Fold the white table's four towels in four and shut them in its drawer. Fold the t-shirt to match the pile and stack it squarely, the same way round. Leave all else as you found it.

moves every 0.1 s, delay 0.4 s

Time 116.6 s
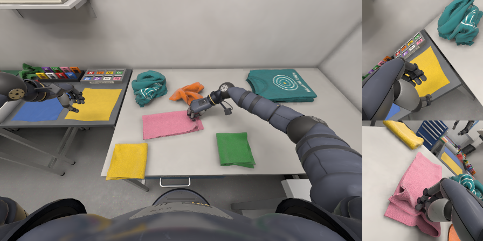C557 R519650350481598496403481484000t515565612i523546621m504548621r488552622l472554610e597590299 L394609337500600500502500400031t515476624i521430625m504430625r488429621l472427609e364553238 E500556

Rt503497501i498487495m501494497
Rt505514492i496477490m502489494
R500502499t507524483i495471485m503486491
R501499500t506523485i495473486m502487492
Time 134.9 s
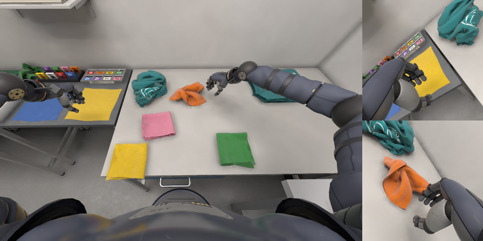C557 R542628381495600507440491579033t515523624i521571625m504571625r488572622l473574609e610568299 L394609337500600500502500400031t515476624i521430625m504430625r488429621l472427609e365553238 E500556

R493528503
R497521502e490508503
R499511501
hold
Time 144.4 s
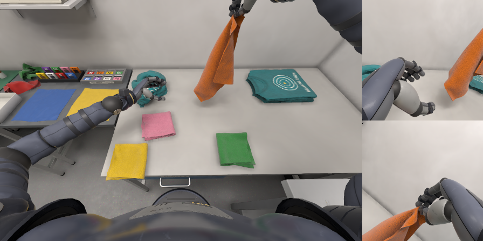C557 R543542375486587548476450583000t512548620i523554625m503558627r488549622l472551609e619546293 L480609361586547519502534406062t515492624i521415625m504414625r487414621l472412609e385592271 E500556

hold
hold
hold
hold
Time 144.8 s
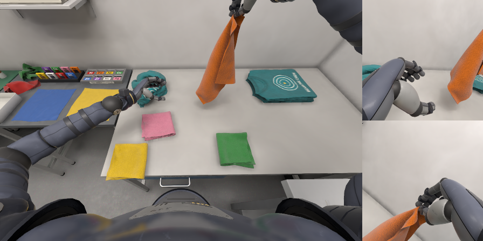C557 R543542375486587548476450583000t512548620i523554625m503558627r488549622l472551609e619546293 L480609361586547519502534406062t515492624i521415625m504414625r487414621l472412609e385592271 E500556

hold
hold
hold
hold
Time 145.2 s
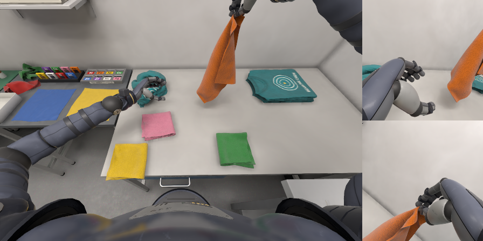C557 R543542375486587548476450583000t512548620i523554625m503558627r488549622l472551609e619546293 L480609361586547519502534406062t515492624i521415625m504414625r487414621l472412609e385592271 E500556

hold
hold
hold
hold
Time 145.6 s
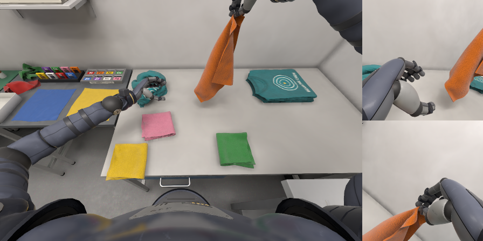C557 R543542375486587548476450583000t512548620i523554625m503558627r488549622l472551609e619546293 L480609361586547519502534406062t515492624i521415625m504414625r487414621l472412609e385592271 E500556

hold
hold
hold
hold
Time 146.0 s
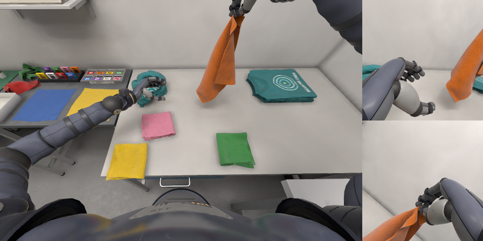C557 R543542375486587548476450583000t512548620i523554625m503558627r488549622l472551609e619546293 L480609361586547519502534406062t515492624i521415625m504414625r487414621l472412609e385592271 E500556

hold
hold
hold
hold
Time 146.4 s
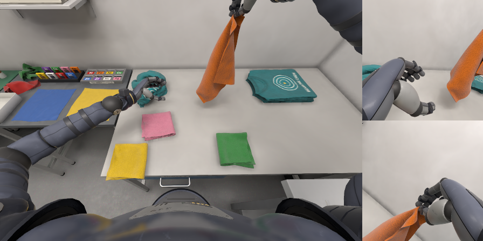C557 R543542375486587548476450583000t512548620i523554625m503558627r488549622l472551609e619546293 L480609361586547519502534406062t515492624i521415625m504414625r487414621l472412609e385592271 E500556

hold
hold
hold
hold
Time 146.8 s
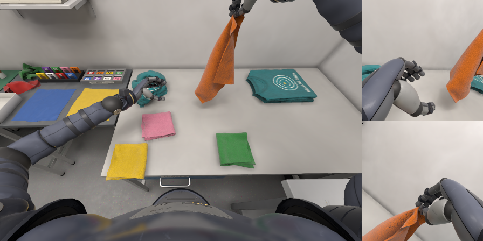C557 R543542375486587548476450583000t512548620i523554625m503558627r488549622l472551609e619546293 L480609361586547519502534406062t515492624i521415625m504414625r487414621l472412609e385592271 E500556

hold
hold
hold
hold
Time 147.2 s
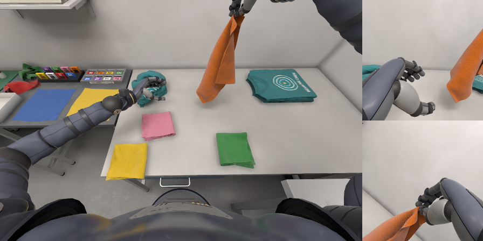C557 R543542375486587548476450583000t512548620i523554625m503558627r488549622l472551609e619546293 L480609361586547519502534406062t515492624i521415625m504414625r487414621l472412609e385592271 E500556

hold
hold
L507498499499499497500t500499500i500501500m500501500r500501500l500501500
L514496498498497494500t500497500i500503500m500504500r500503500l500503500
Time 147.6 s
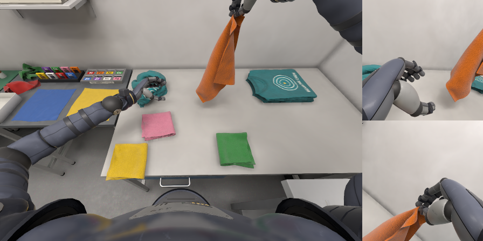C557 R543542375486587548476450583000t512548620i523554625m503558627r488549622l472551609e619546293 L480609361586547519502534406062t515492624i521415625m504414625r487414621l472412609e385592271 E500556

L522495496497495492500t500493500i500504500m500502500
L526494496496494490500t500496500m500503500r500503500l500503500e534544489
L527494496496494489500t500494500i500504500r500503500l500503500
L527493497496493489500t501484498i500509499m500506499r500505500l500504500
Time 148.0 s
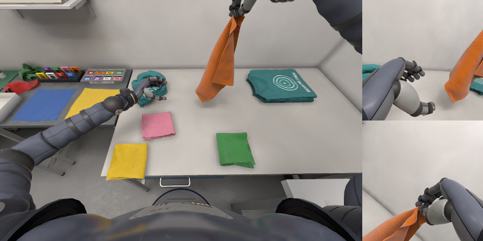C557 R543541375486587548476450583000t512548620i523554625m503558627r488549622l472551609e619546293 L483609361587545519504533406061t515491624i521415625m504415625r487414621l472413609e386594271 E500556

L528493497496493489500t500499500i500501500m500501500
L528493496496494489500t501490499i500506500m500504500r500505500l500504500
L528493496496494489500t499504501i500500501r500503500
L528493496496493489500t500496500i500503500m500501500r500504500l500504500
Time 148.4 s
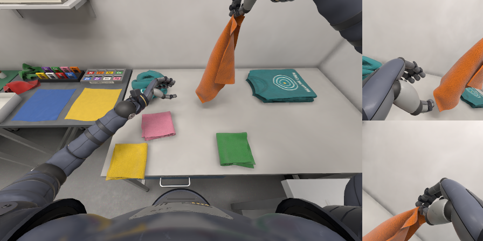C557 R543541375486587548476450583000t512548620i523554625m503558627r488549622l472551609e619546293 L494605360591532525516527405051t515485624i521420625m504418625r487418621l472417609e400612266 E500556

L529493496496493489500t501484496i500509498m500505499r500503500
L529493496496494489500t500499500i500504500m500504500r500505500l500504500
L528493496496494490500r500503500e553508484
L527493496496494490500t499508502i500499501m500504501r500503500l500503500e546503486
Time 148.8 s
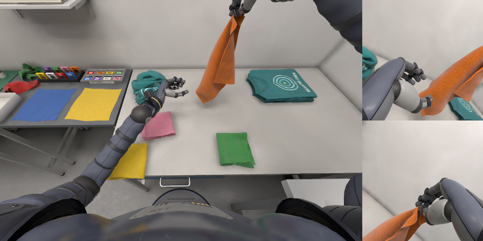C557 R543541375486587548476450583000t512548620i523554625m503558627r488549622l472551609e619546293 L506602359593518532529517406039t515478624i521425625m504422625r488424621l472422609e422626261 E500556

L522494496497495491500t500501500m500500501e535500489
L515496497498497494500t501491498i500504499m500501499e524499492
L507498499499498497500t500500501i500501500m500502500e513500496
L502499500t500497500i500502500e504500499
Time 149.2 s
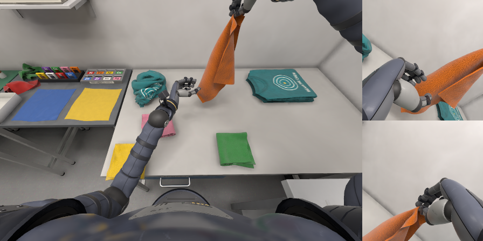C557 R543541375486587548476450583000t512548620i523554625m503558627r488549622l472551609e619545293 L518598358591506540540506409032t515475624i521429625m504426625r488428621l472426609e447633253 E500556

Lt500493499i500504500m500504500
Lt500503500i500499500m500501500
hold
hold
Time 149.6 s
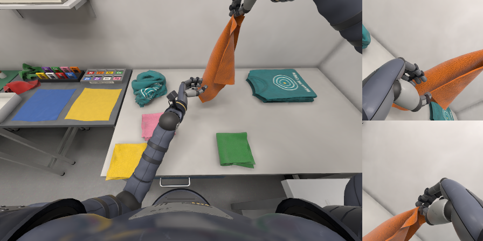C557 R543541375486587548476450583000t512548620i523554625m503558627r488549622l472551609e619546293 L524596357590500545545500410027t516473624i521432625m504429625r488429621l472427609e458633250 E500556

hold
hold
hold
hold
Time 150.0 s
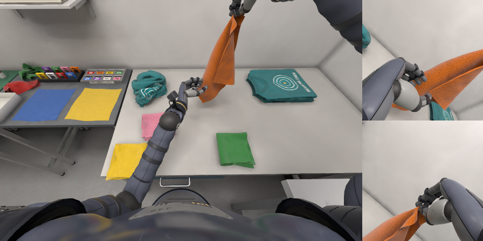C557 R543541375486587548476450583000t512548620i523554625m503558627r488549622l472551609e619546293 L524596357590500545545500410029t515475624i521431625m504430625r488429621l472427609e458633250 E500556

hold
hold
hold
hold
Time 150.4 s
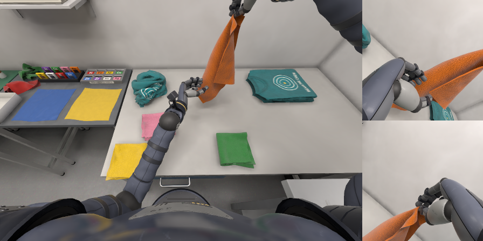C557 R543541375486587548476450583000t512548620i523554625m503558627r488549622l472551609e619546293 L524596357590500544544500410030t515476624i521430625m504430625r488429621l472427609e458633250 E500556

hold
Le495500503
Le483500510
Le474498516
L500500500e471497519
Le471495521
Le470493522
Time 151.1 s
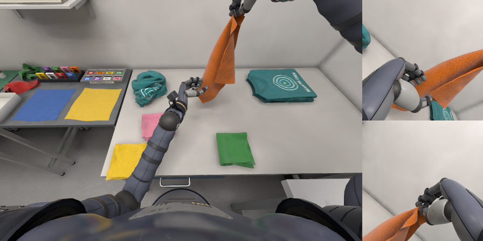C557 R543541375486587548476450583000t512548620i523554625m503558627r488549622l472551609e619546293 L524596357590500545545500410030t515476624i521430625m504430625r488429621l472427609e457633251 E500556

Le470489524
Le470487525
Le471484527
Le472481528
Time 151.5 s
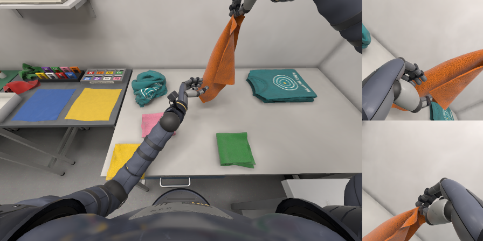C557 R543541375486587548476450583000t512548620i523554625m503558627r488549622l472551609e619546293 L524597357589500545545500411030t515476624i521430625m504430625r488429621l472427609e446631258 E500556

Le474478529
Le476475530
Le478472530
L500499500e483472528
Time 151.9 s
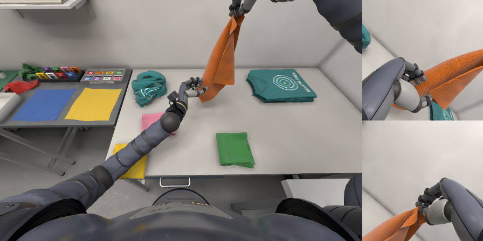C557 R543541375486587548476450583000t512548620i523554625m503558627r488549622l472551609e619546293 L524597357589500545545500411030t515476624i521430625m504430625r488429621l472427609e433626269 E500556

L502499501500499501500e492480521
L505499503500498501500e503490513
L508499504500496501500e511498508
L509499505499494501500e517501505
